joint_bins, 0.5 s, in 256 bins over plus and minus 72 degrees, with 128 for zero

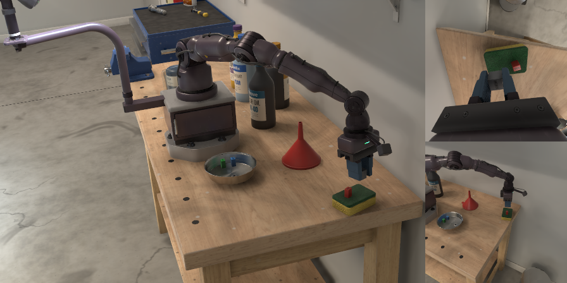R joints -18 73 34 51 141 -60 28, 493 301 87, 8 3 -100, 33 -94 0, 24. Camera 1616 -287 793, -88 18 -43, 24 97 -9

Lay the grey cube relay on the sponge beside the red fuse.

127 130 128 124 128 127 127 0
